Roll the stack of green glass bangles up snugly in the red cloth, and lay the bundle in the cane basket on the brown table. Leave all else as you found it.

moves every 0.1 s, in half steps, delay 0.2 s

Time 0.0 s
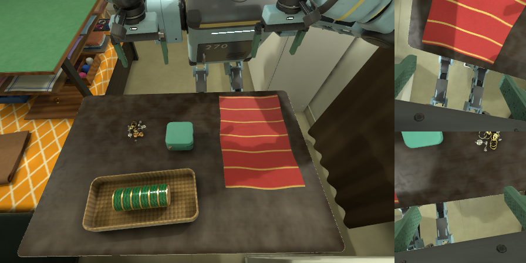C556 R456591368500600500400500490110e397542418 L552591378500600499400500491110e622570375

hold
R496502500502506500500 L504504500500506500500e508496505
R492504499504516498500 L510512499500514500500e519496510
R484508501509536495500 L516522499500524500500e529492517
R474512500513556493500 L522530500500534500500e538494522
R466518499517572492500 L528538499500544500500e544492528
R462520498521580492500 L534546497500552500500e549490535
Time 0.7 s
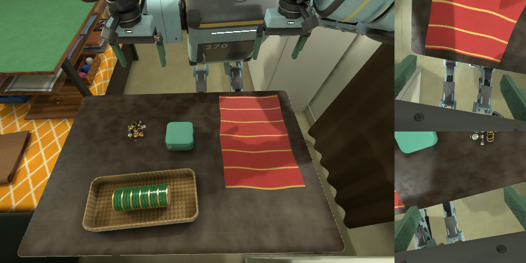C556 R454592368503600505401503510110e396543418 L554595378500600499400500505110e625569377

R460520498523584492500 L536548499502558500500e551496535
R460518496525584492500 L538550500502560500500e546518526
R458518494525584492500 L538550500500558500500
R457516492527584494496 L536552497500558500500
R453514490527582492500e484524521 L536550497500560500500
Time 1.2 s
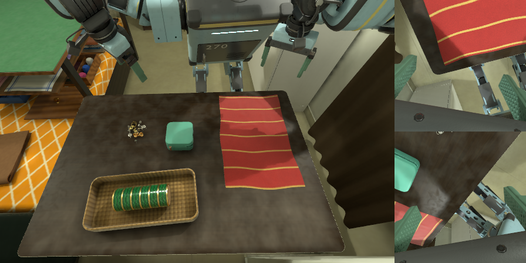C556 R444597368518597516429501571110e391551422 L563606377500600500412500548110e637569385

R451512485525582490500e486522525 L538550500500560500500
R446508481523582488500e483528531 L538550500500558500500
R442504477520582484500e485528535 L536550499500558500500
R438498472510578479500e488522547 L532544497500552500500
R440492470496570476500e494510560 L526536498500542500500
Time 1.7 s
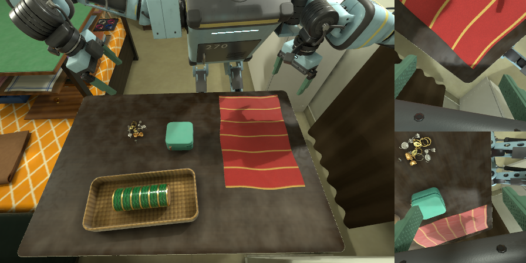C556 R429600363543589514506481598106e386559428 L574621377500600500455500589110e647582390

R439488466484566472496e503494571 L522530500500536500500
R439486464471564469500e508492583 L518522500500528500500
R437484460459564468500e510502591 L514516499500520500500
R438488458453566469500 L506508501
R438494456453566469500
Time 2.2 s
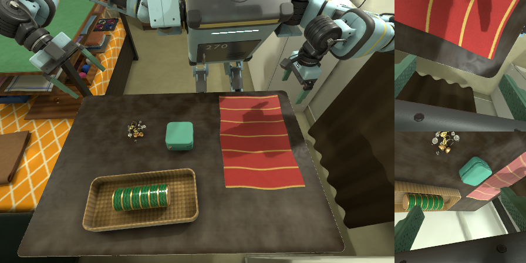C556 R413597354562572469560483578102e385561445 L580630376500600500488500599110e653589396

R440500454455568470500
R444506453461572468500
R448512449469574465500
R455514444476574460496
R468516439482570452500
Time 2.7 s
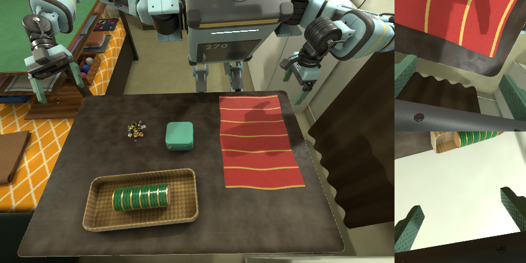C556 R396596342537531412593482533102e387569465 L581630377500600500491500600110e654590397

R480514434487566445500
R495512425490562439500
R512510419492556433500
R530512410497550427500
R549516406505544428496
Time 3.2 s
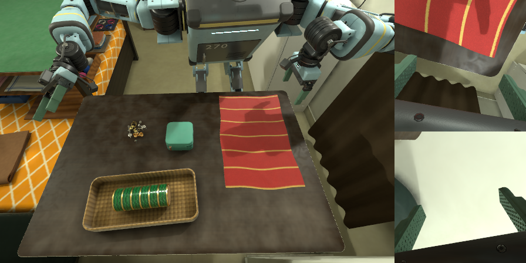C556 R389600325487513402577439481098e382581456 L581630377500600500491500600110e654590397

R571528404519538429500
R589540406532532433500
R602548415547520444500e546526332
R611552424558508455500
R611546434563498468500
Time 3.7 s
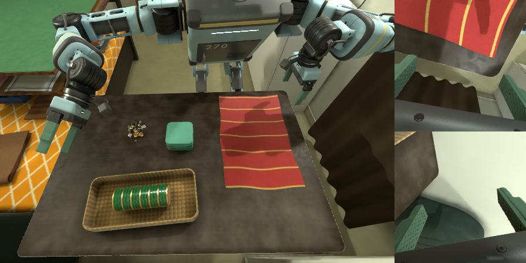C556 R402606303468539414520414454094e382591416 L581630376500600500491500600110e654590397

R604544441565492476494
R591536454558490483500
R576530465549490488500
R567528470547490490500
R565528476545490492500
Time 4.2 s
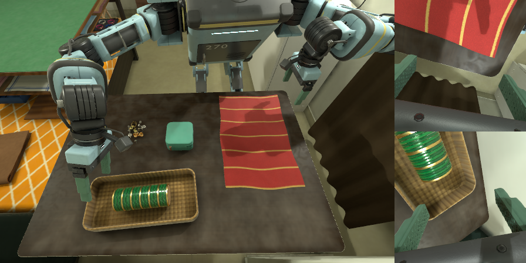C556 R430619286486586450499450414088e403592379 L581630376500600500491500600110e654590397

R566526486541492492500
R561524496537492493500
R552520501533494495500 L500500500
R542516506524496496500
R526510504514498497500
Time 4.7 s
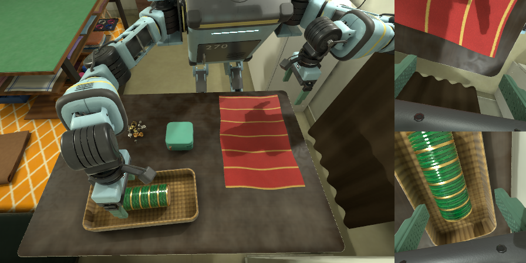C556 R449626280498600491506491401088e430588360 L581630376500600500491500600110e654590397

R510502503
hold
R498500500
hold
R498506502
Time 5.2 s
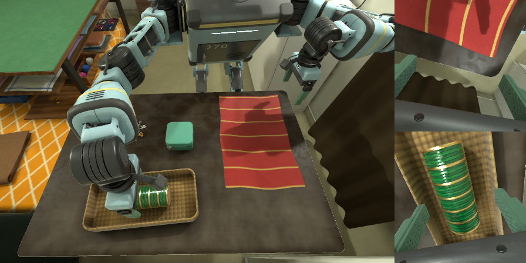C556 R454628281500600500508500400088e442586356 L581630376500600500491500600110e654590397

R495514506
R493526511500498500500
R491540515e463522511
R491550513
R493554507
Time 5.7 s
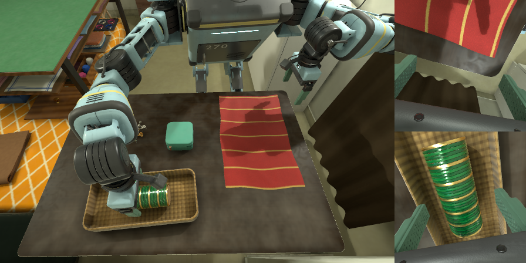C556 R453632283500600500508500400088e438589357 L581630376500600500491500600110e654590397

R498552502
R500546500
R502536500
R500530502
R500518500
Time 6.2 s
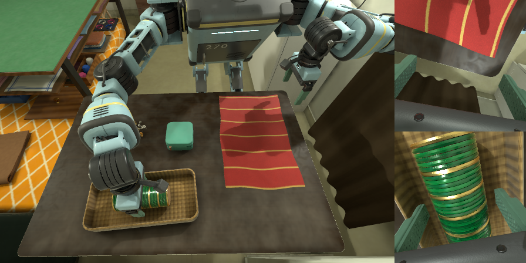C556 R452645284500600500508500400088e434596359 L581630376500600500491500600110e654590397

hold
hold
R500500500500498500473
hold
R500500500500500500500
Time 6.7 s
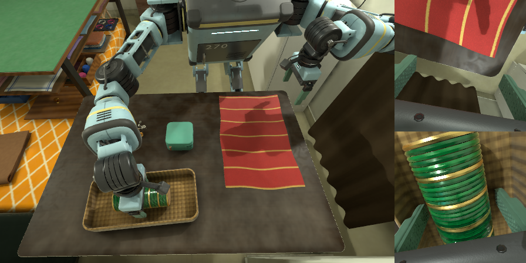C556 R452648284500600500508500400088e434598359 L581630376500600500491500600110e654590397

hold
hold
R500500500500500500495
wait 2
R500486500
R502468502
R504440504
R507418509
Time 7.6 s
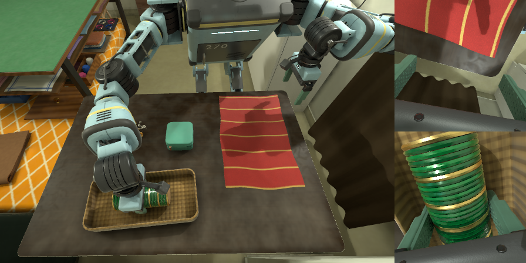C556 R452648284500600500509500400065e434598359 L581630376500600500491500600110e654590397

R526412521
R549424537e486468505
R572454551
R585482560
R591498563
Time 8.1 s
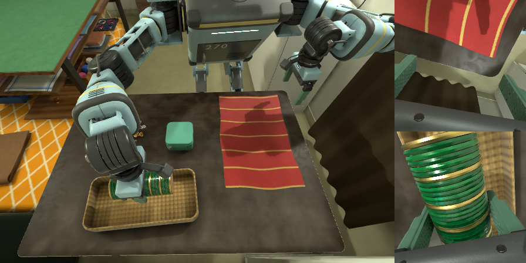C556 R458629289500600500509500400065e431590359 L581630376500600500491500600110e654590397

R591502563e502502500
R592502565e506490499
R592502567500500498500e515494493
R592502565e521492492
R595502563e531484489
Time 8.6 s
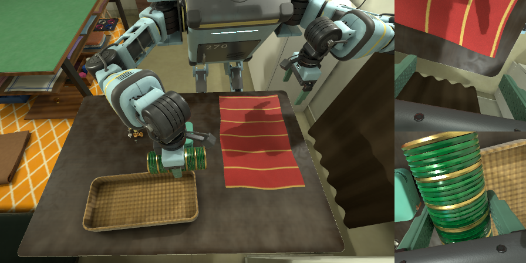C556 R479627304499600500509500400065e431590360 L581630376500600500491500600110e654590397

R593500563e537486487
R592502565e545496486
R590502565e549502487
R590500565e560500485
R592502565e561500488
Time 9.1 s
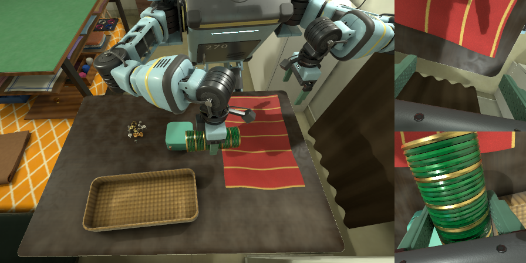C556 R506627323499600500509500400065e439588357 L581630376500600500491500600110e654590397

R591500563e565498490
R581500556e561498494
R570500549e559498495
R553500537500500498500e544500498
R538500528e534500499
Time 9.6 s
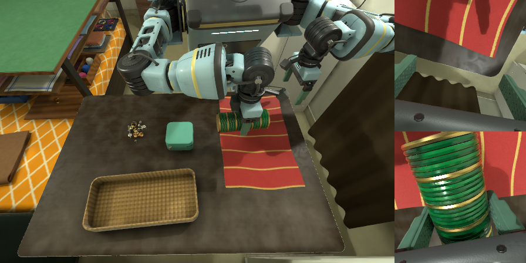C556 R528628338499600500509500400065e456588354 L581630376500600500491500600110e654590397

R519498514e518498500
R506500505e504498500
hold
hold
hold
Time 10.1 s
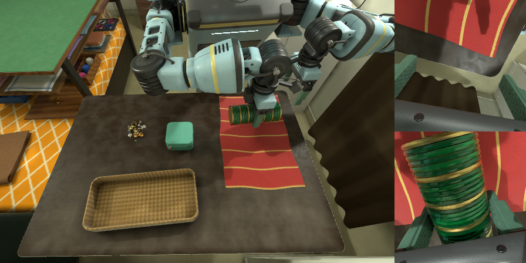C556 R538628345500600500509500400065e464588353 L581630376500600500491500600110e654590397

B499504497
B498512492
B497521486
B496527481
B495530479
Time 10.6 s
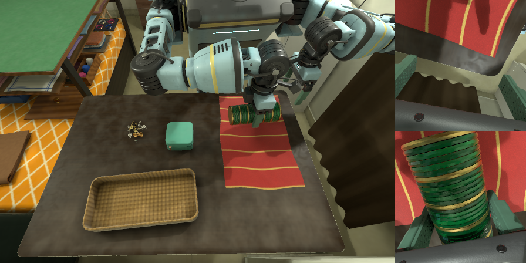C556 R538628345500600500508500400065e464588355 L581630376500600500492500600110e655590396

B495530479
B496528480
B496524483
B497516488
B499508494
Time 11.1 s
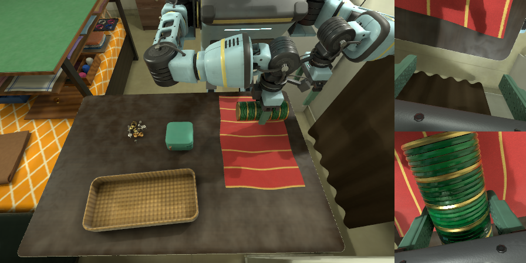C556 R545628348500600500501500400065e471588363 L590630376500600500499500600110e665590390

hold
hold
hold
hold
hold
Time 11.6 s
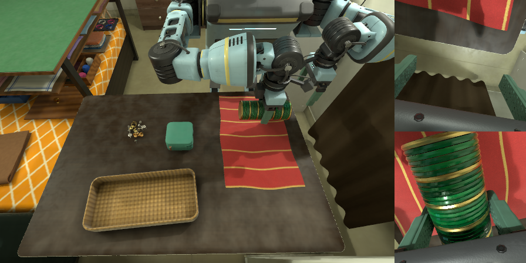C556 R547628349500600500498500400065e473588365 L592630375500600500501500600110e667590388

hold
R500508502
R500522504
R497542506
R497558508
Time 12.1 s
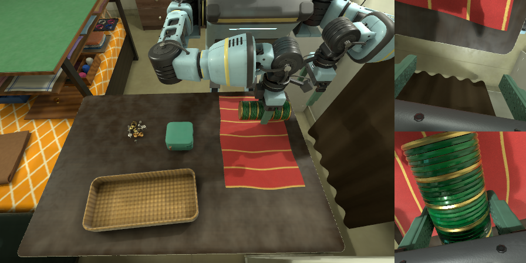C556 R547629349500600500498500400065e473588365 L593630375500600500501500600110e667590388

R499564506
R500560504500502500500
R500546502
R500534502500500500500
R500522502
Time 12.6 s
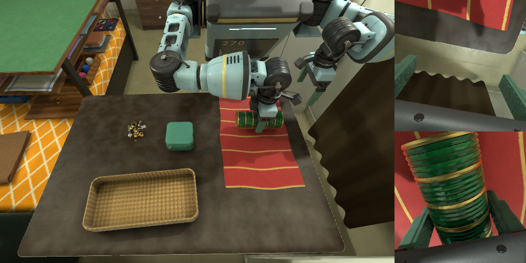C556 R546645350500600500497500400065e472597365 L593630375500600500501500600110e667590388

R500514500
R500508500
R500502500
hold
hold
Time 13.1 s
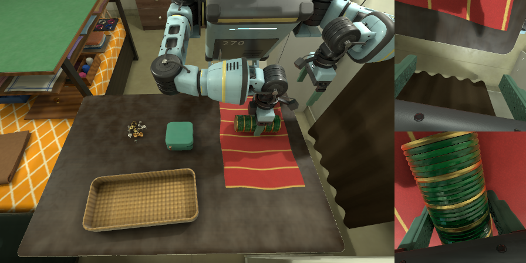C556 R547649351500600500498500400065e472600366 L593630375500600500501500600110e667590388

R500502500500500498519 L496502502500500500496
R500500500 L491504505500500500484
R500490500500500500500 L483506510
R500474500e500480498 L477508514500500500487
R500452500e502464496 L472510516
R496434504500500500490 L472512518500500500487
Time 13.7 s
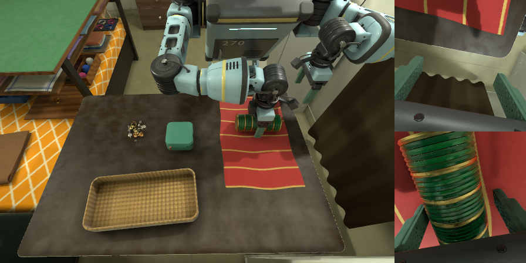C556 R547648350500600500498500400084e472600366 L590631377500600500501500600087e666590386

R483440527 L472512518
R467458551500500500483 L472510518500502500487
R454480568 L470510517
R447500577500500500487 L470512517500500500487
R444510583502500500500 L470514517
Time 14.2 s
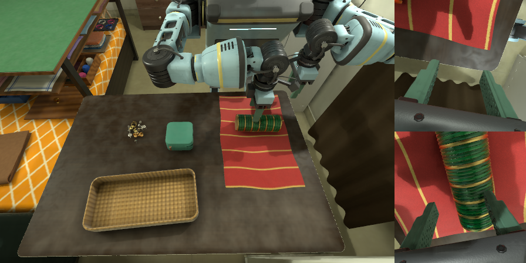C556 R543635356500600500498500400061e468592366 L583634381500600500502500600055e659591381

R444512583502500500488 L472516518500500500488
R444512583e448506517 L472522518
R448516580502500500494e454506518 L474528516
R458528564 L485530511
R470538545 L496530504
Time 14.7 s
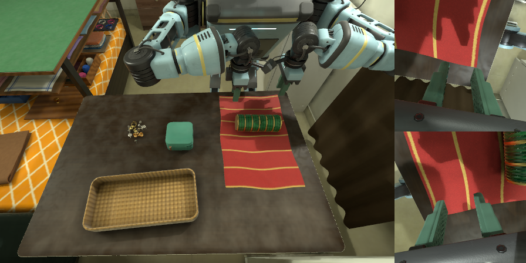C556 R528637378500600499498499400036e453594370 L575638386500600500502500600030e651594375

R486536525 L500524500
R495528508 L500514500
R500516502 L500506500
R500506500 L500502500
hold
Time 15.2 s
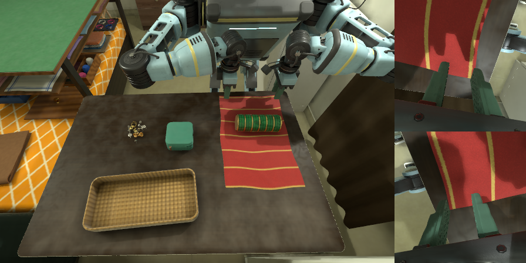C556 R521645388500600500498500400030e447599373 L573645387500600500502500600030e649598374

hold
R500502500 L500502500
R498510500 L502510502500502500500
R496518500500502500500 L502518504
R496524500 L502522504500502500500
R498524500 L502524502
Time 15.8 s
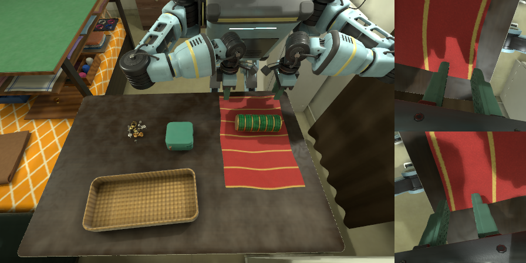C556 R521647388500600500498500400030e447600373 L573647387500600500503500600030e649599374

R498518500 L502520500
R500514498 L500514500
R500510500 L500508500
R500506500 L500506502
R500504500 L500506500
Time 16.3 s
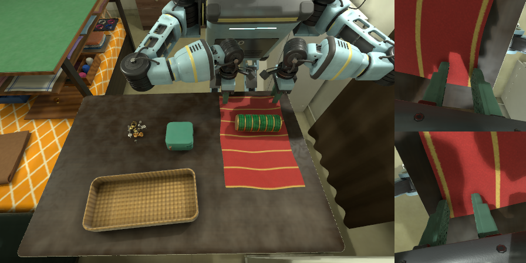C556 R521652388500600500497500400030e446604374 L574652388500600500503500600030e650602375

R500506500 L500508500
R500508500 L500506500
hold
R500506500
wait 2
R500504496500500500491 L500504498500500500492
R501504494500500500490 L500504496500500500490
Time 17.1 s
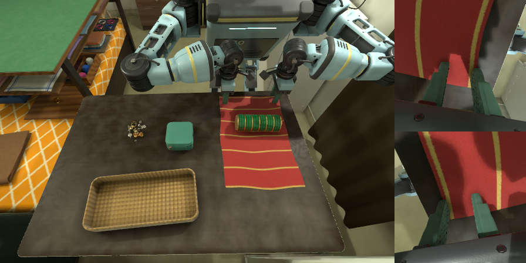C556 R521653388500600500497500400030e446604374 L574652388500600500503500600030e649603375

R499504492500500500490 L501504492500500500490
R499504492500500500490 L499504492500500500490
R499504492 L499504492
R499504492498502500497 L501504492500500500497
R499504490 L501504490
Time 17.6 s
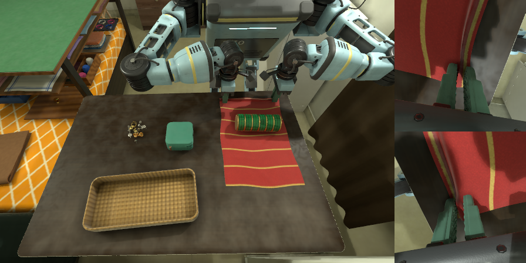C556 R521653387500600500497500400011e445604374 L574652386500600500503500600011e650603375

R501504490500500500500 L501504490500500500495
R501504490 L499504492
R499504492 L499504492
L501504494
hold
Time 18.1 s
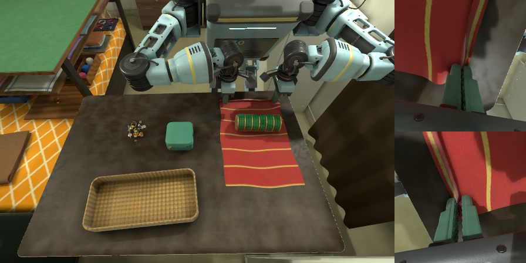C556 R521653385500600500496500400007e445604374 L574652385500600500504500600002e650603375

R500504498
R500502498 L500502498
R500494496 L500494496
R501482494 L501482494
R499466492 L501464492
R499456492500500500495 L499452488
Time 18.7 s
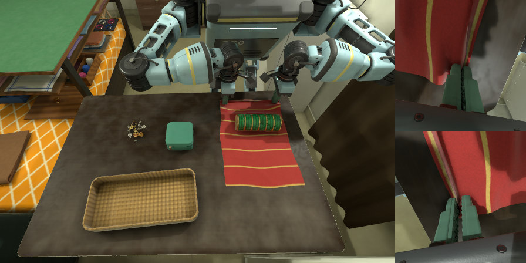C556 R521652384500600500496500400006e445604374 L573652384500600500504500600002e650602375

R499460490 L499458490
R501472494 L501472494
R500486496 L500486498
hold
hold
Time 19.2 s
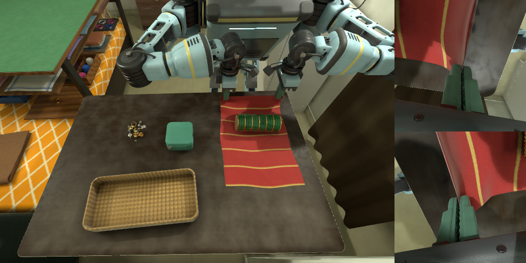C556 R521643382500600500496500400002e445599374 L574642382500600500504500600002e650597375

hold
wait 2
R501490494 L501490492
R499478486 L499476484
R498460474 L499458472
R498446462 L498444460
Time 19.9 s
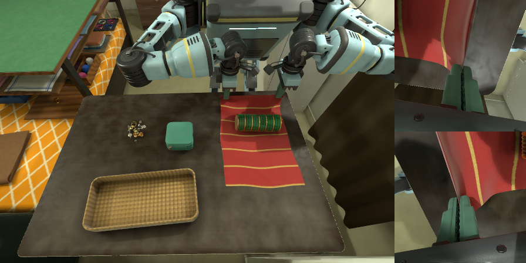C556 R521642382500600500496500400002e445598373 L573641381500600500504500600002e650596374

R499444448 L499442444
R498452438e498454500 L498450436
R497466429e500450500 L497464427e488476495
R497478425e504468498 L497478421e490470497
R497494425504500500500e511494495 L497494421504500500500e486472495
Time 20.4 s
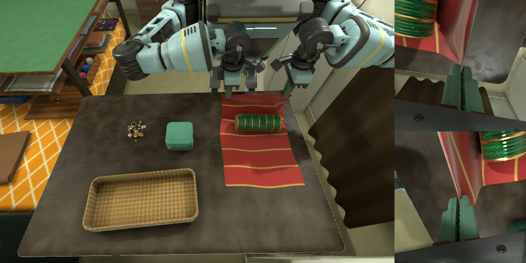C556 R520629370500600501497501400002e445589373 L573627369500600500504500600002e648589373

R498510430508500501500e517508492 L497508425508500499500e481490490
R498524440516500501500e519516490 L498524436514500499500e475510488
R498534452520500500500 L499534446518500500500
R499540466524500498500 L500540460522498500500
R498540476528500499500 L499544472526500498500
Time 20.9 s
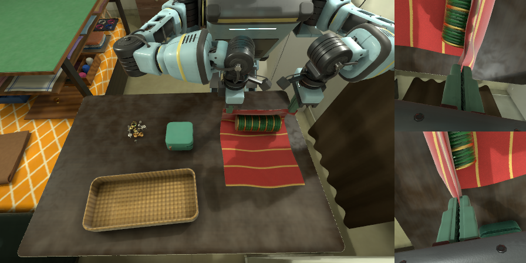C556 R519628351500600508497508400002e448587372 L572626349500600507504493600002e643585371

R498536480524500500500 L500542480524500498500
R500532480520500500500 L499540484522500498500
R500524482514500499500 L499530488516500499500
R499518486510500501500 L501520490512500499500
R499510492 L501510494
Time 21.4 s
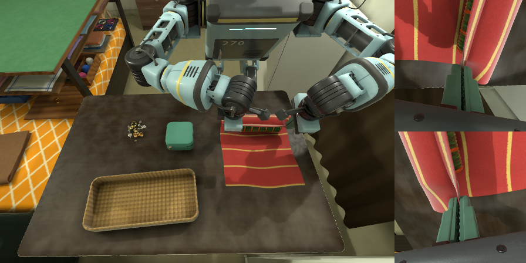C556 R519638344501595530497530405002e455594369 L572637341501596529503471596002e635592368

R500502498500500500514 L500504498502500500514
R498500498500500500513e500490500 L500500498500500500513e500490500
R499498492500500500522e502484498 L501500494500500500521e496484498
R499496486 L499496486498500500500
R502490482498500500500 L498490482498500502500
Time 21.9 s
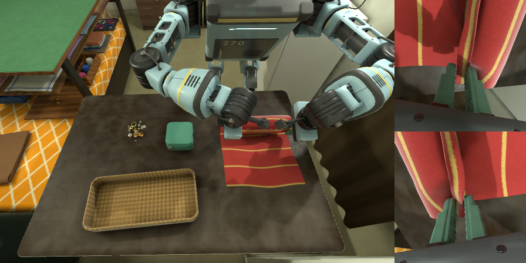C556 R519641342501594534497534406015e457595368 L572640340501594535503465594016e633594367

R505470484490502495500 L493470485491498505500
R511452493483504488493 L489454493485496511493
R522452506477504484500 L479450506478496516500
R535464515476504482485 L468464519476496522484
R548482527476504478500 L459484530478496524500
